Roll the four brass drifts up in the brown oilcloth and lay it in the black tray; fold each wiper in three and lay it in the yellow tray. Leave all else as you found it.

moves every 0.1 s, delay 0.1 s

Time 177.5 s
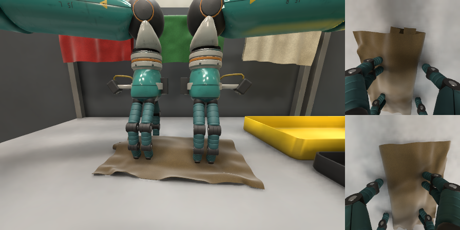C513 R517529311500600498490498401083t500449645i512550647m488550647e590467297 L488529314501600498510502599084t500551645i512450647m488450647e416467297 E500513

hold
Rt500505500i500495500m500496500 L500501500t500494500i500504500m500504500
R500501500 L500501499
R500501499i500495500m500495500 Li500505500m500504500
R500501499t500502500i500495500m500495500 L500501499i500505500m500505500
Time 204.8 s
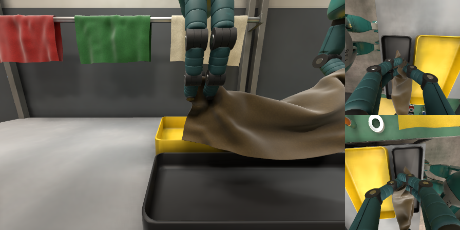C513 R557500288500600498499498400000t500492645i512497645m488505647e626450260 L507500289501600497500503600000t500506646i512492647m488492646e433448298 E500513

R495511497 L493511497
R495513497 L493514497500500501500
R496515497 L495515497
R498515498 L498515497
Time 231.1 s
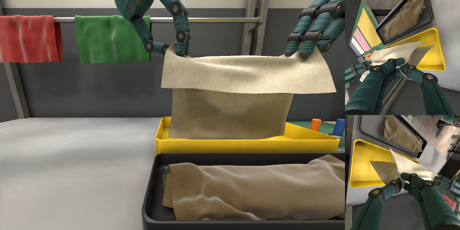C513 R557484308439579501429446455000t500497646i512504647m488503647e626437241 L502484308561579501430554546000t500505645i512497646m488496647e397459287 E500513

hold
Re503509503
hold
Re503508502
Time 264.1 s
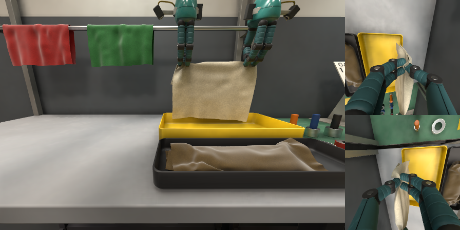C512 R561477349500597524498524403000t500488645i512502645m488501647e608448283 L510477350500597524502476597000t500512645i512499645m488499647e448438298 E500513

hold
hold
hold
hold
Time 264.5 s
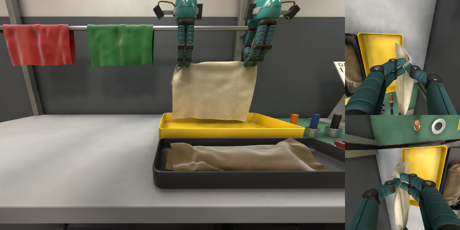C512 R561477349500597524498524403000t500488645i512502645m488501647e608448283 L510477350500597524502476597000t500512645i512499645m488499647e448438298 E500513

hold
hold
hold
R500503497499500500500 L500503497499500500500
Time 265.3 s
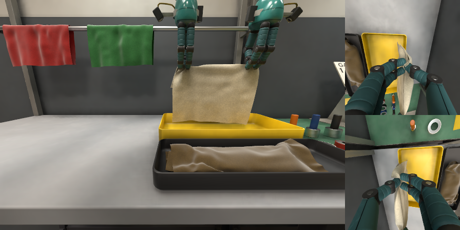C513 R559483345499598521499521402000t500488645i512502645m488501647e607451281 L508484345500598521501479598000t500512645i512499645m488499647e445441296 E500513

R501513486496500500500 L500512486496500500500
R500513486496500500500 L500514486496500500500
R500513486495500500500 L500514486495500500500
R500513486495500500500 L500513486495500500500
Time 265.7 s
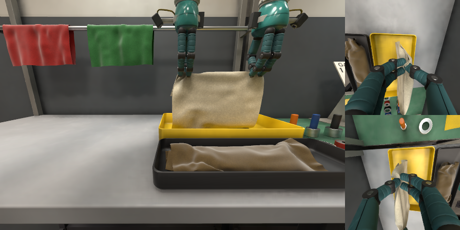C513 R559489339500599515499515401000t500488645i512502645m488501646e610453280 L508489339500599515501485599000t500512645i512499645m488499647e442444297 E500513

R500513486496500500500 L500513486496500500500
R500513486496500500500 L500514485496500500500
R500514485496500500500 L499513485496500500500
R500514485496500500500 L499513486496500500500
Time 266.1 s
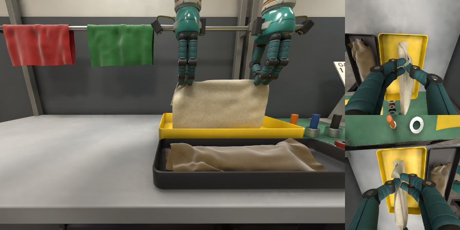C513 R559495332500600509499509400000t500488645i512502645m488501646e612455279 L508495332500600509501491600000t500512645i512499645m488499647e440447298 E500513

R500513486496500500500 L500513486496499500500
R500513486497500500500 L500513486497500500500
R500513485497500500500 L500513486497500500500
R500512486497500500500 L500512487497500500500
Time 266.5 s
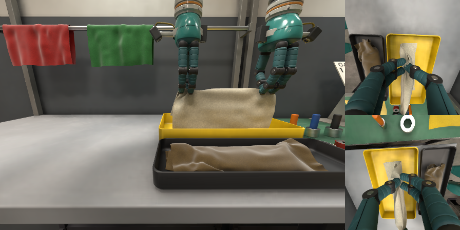C513 R559501326500600504499504400000t500488645i512502645m488501646e614457277 L507501326500600504501496600000t500512645i512499645m488499647e438450299 E500513

R500510489497500500500 L500510489497500500500
R500507492 L500508492
R500505494499500500500 L500506494499500500500
L500503497499500500500
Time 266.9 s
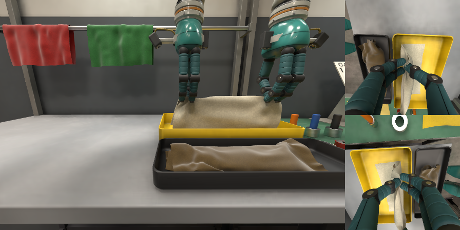C513 R559505322500600501499501400000t500488645i512502645m488501646e616459275 L508505322500600501501499600000t500512645i512499645m488499647e437453299 E500513

hold
hold
hold
R500500500
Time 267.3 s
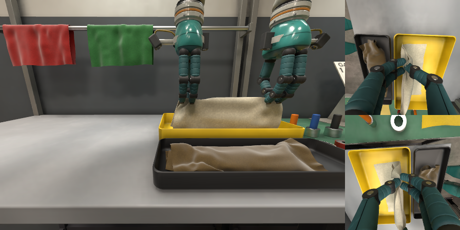C513 R559505321500600500499500400000t500488645i512502645m488501646e617459275 L508505321500600500501500600000t500512645i512499645m488499647e437453300 E500513

R500501500
R500504501499500500500 L500503500
R500508501498500500500 L500507501499500500500
R500512503497500500500 L499511502
R501514505497500500500 L500512503498500500500
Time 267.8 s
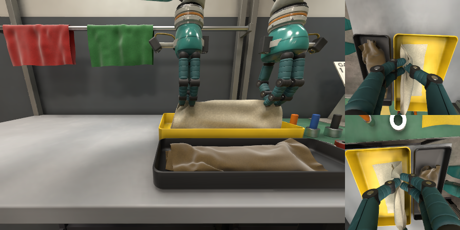C513 R559507321500600498499498400000t500488645i512502645m488501646e616460275 L508507322500600499501501600000t500512645i512499645m488499647e437454300 E500513

R501515506496500500500 L500513504498500500500
R500514507496500500500 L500513506498500500500
R500512509496500500500 L500512507498500500500
R500511512496500500500 L500511508497500500500
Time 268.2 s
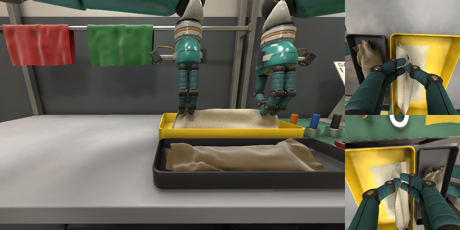C513 R559514325500600492500492400000t500488645i512502645m488501646e613464279 L508513324500600495501505600000t500512645i512499645m488499647e438458300 E500513

R500509513497500500500 L500510509
R500507514498500500500 L500509511498500500500
R501505515 L500507512
R500505515499500500500 L499506512
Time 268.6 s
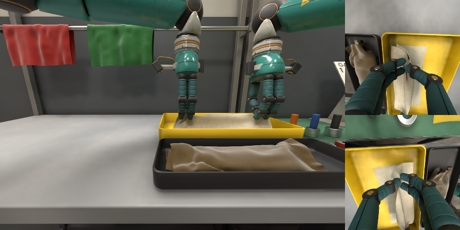C513 R559517330499599488499488401000t500488645i512502645m488501646e610465282 L508517328500600492501508600000t500512645i512499645m488499647e440460301 E500513

R500503513 L500504511500500500500
R500502512499500499500 L500503510
R500501509 L500502508
R500501506 L500501505
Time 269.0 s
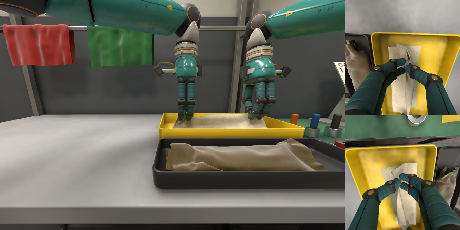C513 R559518335500599486499486401000t500488645i512501645m488501646e606467285 L508518332500600492501508600000t500512645i512499645m488499647e442462301 E500513

R500500503 L500500502499500500500
R500500501
hold
hold
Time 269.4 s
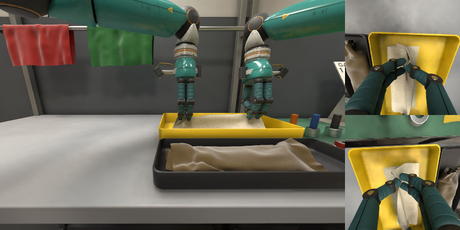C513 R559518336500599486499486401000t500488645i512501645m488501646e605467286 L508519333500600491501509600000t500512645i512499645m488499647e443462301 E500513

R500501502 L500502502
R500503504 L500503505
R500505507501500500500 L500505506
R501506508 L499506507
R501506507501500500500 L500507507
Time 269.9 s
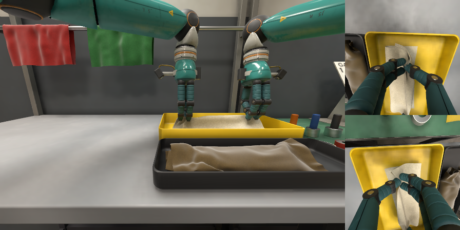C513 R559520339500599487499487401000t500489645i512501645m488501646e604468287 L508520335500600491501509600000t500512645i512499645m488499647e445463301 E500513

R500507507501500500500 L500507507
R500508506502500500500 L500508506
R500509505502500500500 L500509506
R501509504502500500500 L500508505
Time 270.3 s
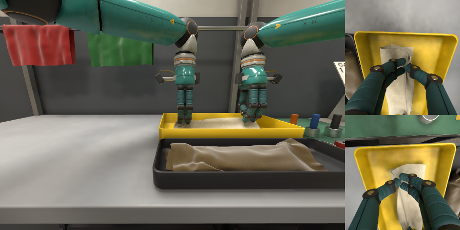C513 R559523341500599489500489401000t500489645i512501645m488501646e603469287 L508523338500600491501509600000t500512645i512499645m488499647e447465301 E500513

R500508504502500500500 L500507503
R500505503 L500506502
R500503501 L499505502
R500502500
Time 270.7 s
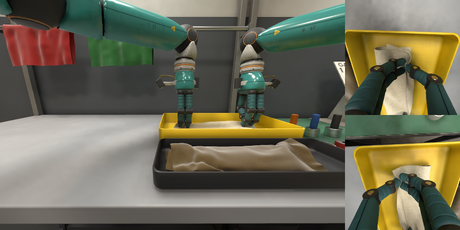C513 R559526343500600491500491400000t500489645i512501645m488501646e603470288 L508526339500600491501509600000t500512645i512499645m488499647e447466301 E500513

L500501500
hold
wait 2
R501499502501500500500t500515493i500492496m500489494 L500499502501500500500t500485492i500508495m500511493
R501498503t500504497i500503499m500502498 L500497503t500495497i500497499m500498498
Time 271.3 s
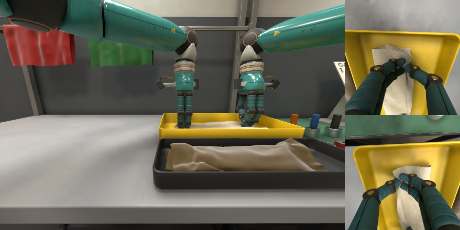C513 R559526343500600491500491400000t500489645i512501645m488501646e603471288 L508527340500600491501509600000t500512645i512499645m488499647e448467301 E500513

R500496503501500500500t500494500i500515501m500515500 L500497504501500500500t500506500i500485501m500485500
R500496503501500500500t500490501i500518502m500518501 L500497504501500500500t500509501i500482502m500482501
R500497503t500489502i500517502m500517501 Lt500511502i500483502m500483501
Rt500494501i500508501m500509500 Lt500506501i500491501m500491501
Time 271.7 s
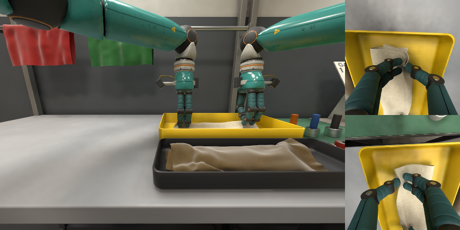C513 R559525344500600493500493400010t500485645i512512646m488512646e603470288 L508526341500600493501507600010t500516645i512488646m488488646e448466301 E500513

Rm500503500 Lt500502500i500497500m500497500
hold
hold
R500494500502500500500 L500494501502500500500
R500488501504500500500 L500488502503500500500
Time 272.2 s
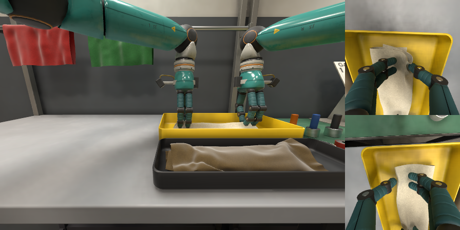C513 R559524344500600493500493400024t500479646i512520647m488520647e602470288 L508525341500600493501507600024t500521645i512480647m488480647e448466301 E500513

R500481501505500500500 L500481503505500500500
R499478500506500500500 L500478502506500500500
R499476499506501500500 L499475500506500500500
R498476496506500500500 L498475498506500500500
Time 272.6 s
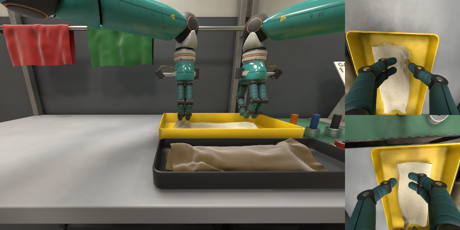C513 R559517345500600500500500400024t500479646i512520647m488520647e605466286 L508518342500600500501500600024t500521645i512480647m488480647e446461301 E500513

R497476494506500500500 L497475496506500500500
R497477492505500500500 L497476495506500500500
R496480491504500500500e506488494 L496479494505500500500
R496484492504500500500e506490494 L496482494504500500500
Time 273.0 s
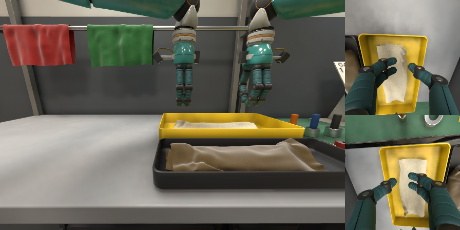C513 R558506342500600510499510400024t500479646i512520647m488520647e608460283 L506506341500600510501490599024t500521645i512480647m488480647e440453300 E500513

R497488493503500500500e505494495 L497487495503499500500
R498491495502500500500e502494497 L498490496
R499495498e501496498
L500499499500500500500
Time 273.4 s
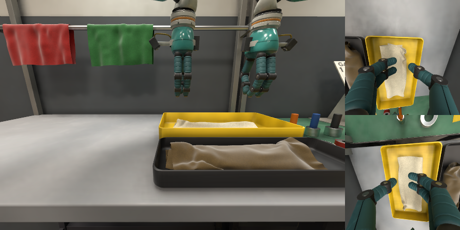C512 R559498341500599514498514401024t500479646i512520647m488520647e612455281 L507498340500599514501486599024t500521645i512480647m488480647e440448301 E500513

hold
R500500500 L500500500
L500501500t500496500i500505500m500505500
L500504499t500495500i500506500
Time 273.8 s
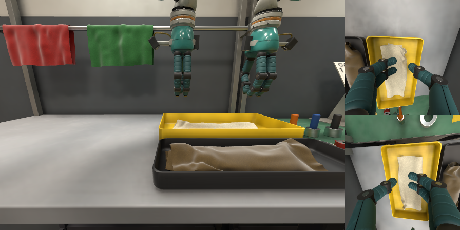C513 R557501340500599514499514401024t500479646i512520647m488520647e610458281 L505501339500599514500486599024t500521645i512480647m488480647e438451299 E500513

L501509498i500506500m500505500
L502514497t500495500i500506500m500505500
L502517496t500495500i500506500m500505500
L502518497t500495500i500506500m500505500
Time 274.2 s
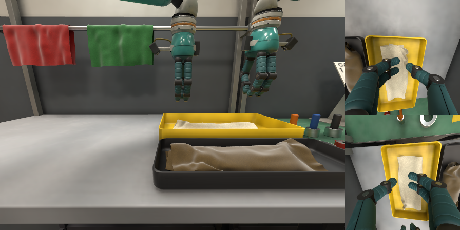C513 R557501340500599514499514401024t500479646i512520647m488520647e610458281 L506506338500599514500486599011t500515645i512487647m488486647e438452299 E500513

L502519498t500495500i500506500m500506500
L502519498t500495500i500506500m500506500
L501519499t500495500m500506499
L500519500t500497500i500502499m500502499
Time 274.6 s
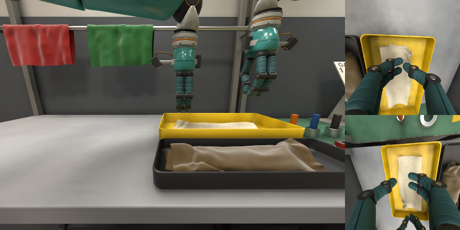C513 R557501340500599514499514401024t500479646i512520647m488520647e610458281 L506514337500599514500486599000t500509645i512494647m488493647e438456300 E500513

L501518500t500495498i500505498m500504498
L501519500t500490495i500510496m500509497
L500518502t500484491i500514493m500513494
L500517505t500484491i500514493m500513494
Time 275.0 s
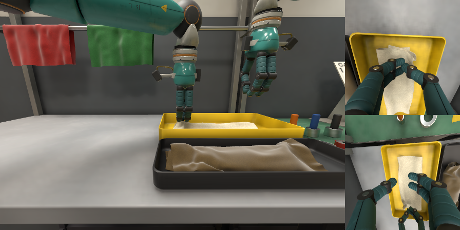C513 R557501340500599514499514401024t500479646i512520647m488520647e610458281 L507523337500599514500486599000t500504644i512498646m488498645e438462301 E500513

L499516509
L497511513i500512494
L496505516i500512494
L495502516
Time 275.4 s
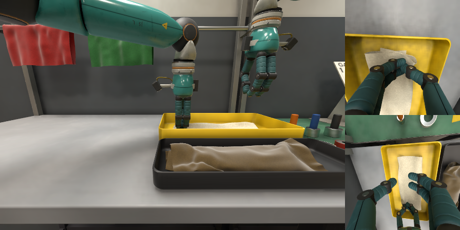C513 R557501340500599514499514401024t500479646i512520647m488520647e610458281 L506527341500599514500486599000t500503644i512499645m488498645e439464301 E500513

L496501514
L497500511
L498500507
L499500504
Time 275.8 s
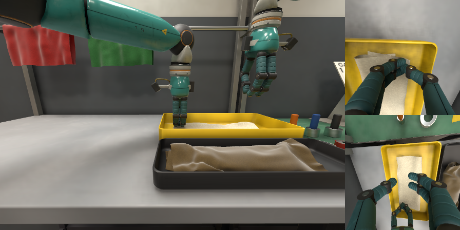C513 R557501340500599514499514401024t500479646i512520647m488520647e610458281 L504528347500599514500486599000t500503644i512499645m488498645e440465301 E500513

hold
hold
hold
L499493500
L499486499
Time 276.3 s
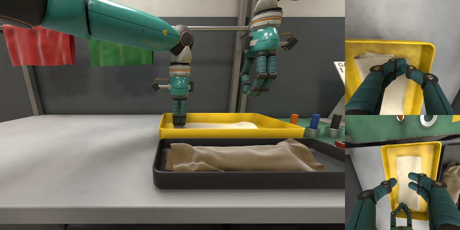C513 R557501340500599514499514401024t500479646i512520647m488520647e610458281 L504528348500599514500486599000t500503644i512499645m488498645e441465301 E500513

L499478498
L498474497501501500500
L497471495502500500500
L495472493502500500500
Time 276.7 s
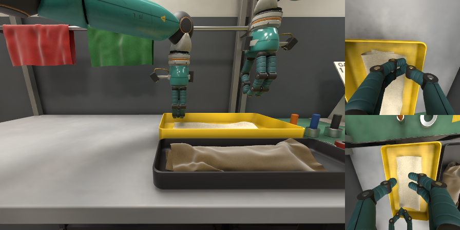C513 R557501340500599514499514401024t500479646i512520647m488520647e610458281 L503518347500599515501485599000t500503644i512499645m488498645e438459301 E500513

L495473491502500500500
L494475489503500500500
L494478488
L494482488502500501500
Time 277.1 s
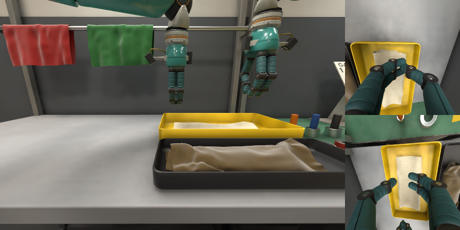C513 R557501340500599514499514401024t500479646i512520647m488520647e610458281 L501508343500598519500481598000t500503644i512499645m488498645e434454300 E500513

L495487491
L497491494501500500500
L498496497
hold
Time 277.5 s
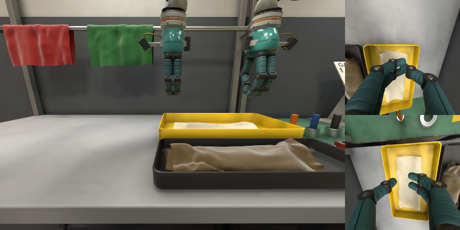C513 R557501340500599514499514401024t500479646i512520647m488520647e610458281 L499501339500598521500479598000t500503644i512499645m488498645e430450298 E500513

L500500500
L500500500
R499499500500500501500t500496500i500504500m500504500 L499499500i500511494e499496499
R495496501500502503500t500494500i500506500m500506500 L493496501499498497500t500495496i500503497m500503497
R491491502500504506500 L485492502499496493500t500511501i500487501m500487501
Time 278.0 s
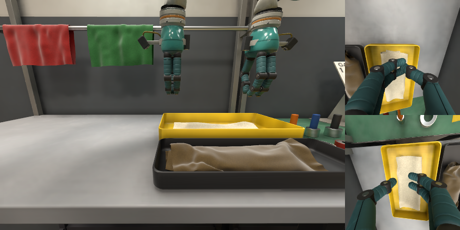C513 R556501340499599514499514401026t500478646i512521647m488521647e610458281 L499501339500598521500479598000t500503644i512499645m488498645e430450298 E500513

R484486503500507510500 L476487504499494490500t500521502i500480501m500483501
R480484504500509513500 L470484505498493488500t500522502m500478502
R478482505500509514500 L468482506498492487500t500515501i500484501
R477482506499509514500 L467483507498491487500
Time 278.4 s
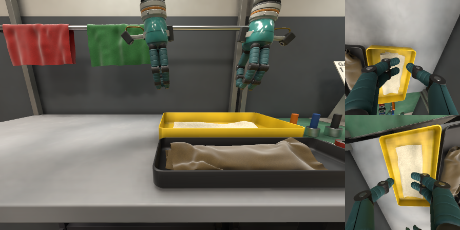C512 R552492342488598515487513402036t500473646i512526647m488526647e611455282 L492493342512597520491481598020t500520645i512483646m488483646e420446297 E500513

R476481506500509514500 L467483507498491486500
R476482506500509514500 L467483508498492486500
R476482507500509514500 L467483508498492487500
R475482507500509514500 L467483508497492487500
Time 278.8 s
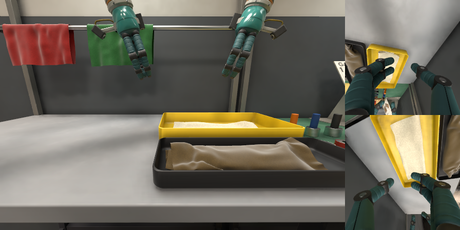C512 R542484344470594518471509405036t500473646i512526647m488526647e609454284 L479485345529594520475488596036t500527645i512474647m488474647e403448291 E500513

R474482507500509514500 L467483509498492486500
R473482508500509514500 L466483509499492486500
R471480509503509513500 L465482508501492487500
R469478509506509512500 L465481508503492488500
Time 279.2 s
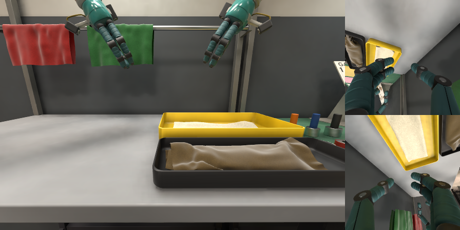C512 R529475349452585524456501410036t500473646i512526647m488526647e605455286 L463476349546586522461498592036t500527645i512474647m488474647e389450281 E500513

R467477509507509512500 L464481508505492489500e477498476
R466477510508509512500 L463482509506491489500
R465478511508509512500 L463482510507491490500
R464480512508509511500 L463482510507492490500
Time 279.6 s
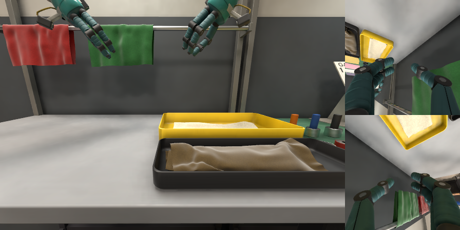C513 R514469352444574537446501416036t500473646i512526647m488526647e600457288 L447472351555576534450499586036t500527645i512474647m488474647e380453271 E500513

R463481513508509511500 L463481512507492489500
R463482514507509511500 L464483513507492489500
R463485517507507510500 L465484516507491489500
R464487519507506508500 L468485519507491490500
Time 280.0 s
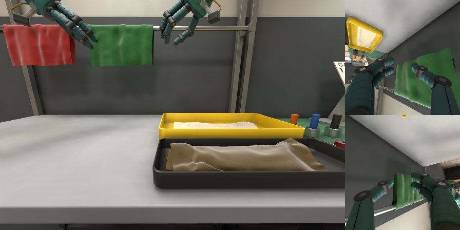C513 R496460359439558554434500425036t500473646i512526647m488526647e589456293 L430463357562561550438499578036t500527645i512474647m488474647e372455261 E500513

R467491519505505506500 L473488522506493492500
R472493518504504504500e474496508 L480491522505495494500
R479495514503502503500 L487495519504497496500
R486496510502502502500 L492497514503498497500
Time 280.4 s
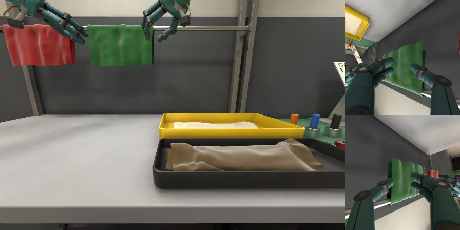C513 R484456366438549561430500429036t500473646i512526647m488526647e580456297 L420458365563550559431500573036t500527645i512474647m488474647e373456262 E500513

R493498505 L496498508
hold
hold
R501500500
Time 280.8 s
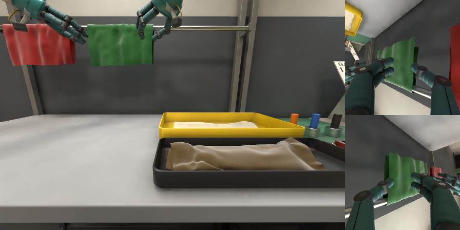C512 R482452370439547564428500431036t500473646i512526647m488526647e578452298 L420454371564547561431500572036t500527645i512474647m488474647e375454267 E500513

hold
R500500503501500501500 L500500502
R500499505 L501500504501500499500
R500499508502500502500 L501500507502500498500
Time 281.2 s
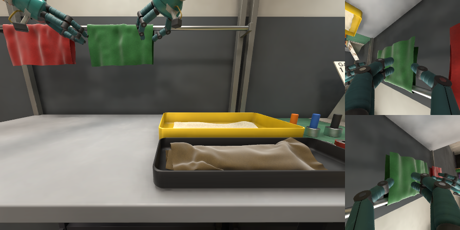C512 R482452371439546564428500431036t500473646i512526647m488526647e578453298 L420454372564546561431500572036t500527645i512474647m488474647e376454267 E500513

R500499510502500502500 L501500509502500498500
R500500511502500502500 L502500509502500498500
R500499511502500502500 L503499509502499498500
R500500510502500502500 L503500509502499498500
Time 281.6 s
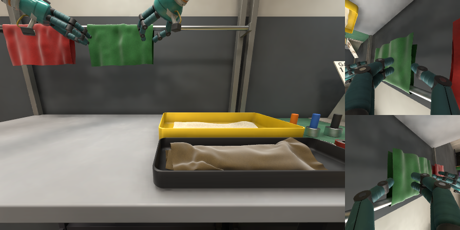C512 R482451375437543565428500431036t500473646i512526647m488526647e577454299 L421454375565543563431500572036t500527645i512474647m488474647e377455269 E500513

R499499510502500502500 L503499509502500498500
R497500509502500502500 L505500507
R494500508 L507500505501500499500
R491500505 L508500503
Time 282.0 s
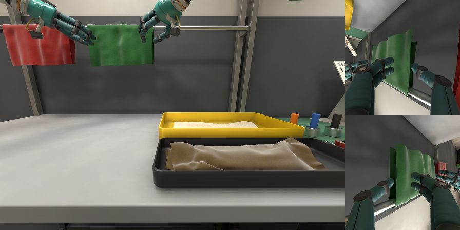C512 R481451380436539566428499431036t500473646i512526647m488526647e574455299 L423453379566540564430500572036t500527645i512474647m488474647e379457272 E500513

R490500501501500500500 L509500501
R490500499 L509500500
R492500500 L508499499
R494500500 L506499499
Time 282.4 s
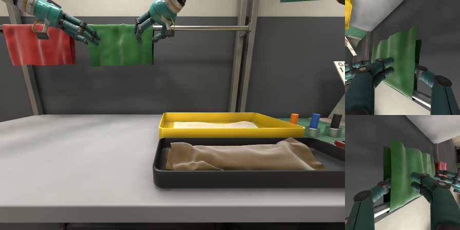C512 R477451380436539566428500431036t500473646i512526647m488526647e572455300 L426454379566539564430500572036t500527645i512474647m488474647e379457273 E500513

R495500500 L504500500
hold
hold
hold
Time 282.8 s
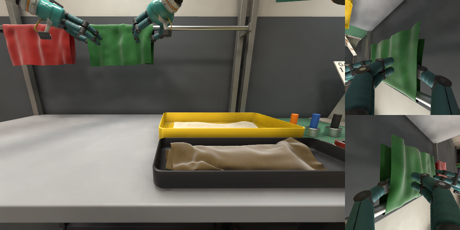C512 R476451380436539566428500431036t500473646i512526647m488526647e570455300 L428454379566539564430500572036t500527645i512474647m488474647e379457273 E500513

hold
R500500500
hold
hold
